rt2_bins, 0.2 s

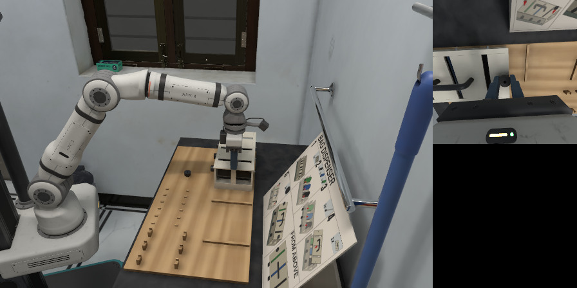R 642 -151 948, 0 0 -100, -37 -93 0, 23. Base. Camera 337 -988 1551, 24 82 -51, 96 -28 0

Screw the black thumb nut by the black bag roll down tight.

0 128 128 128 128 128 44 216 128 128 128
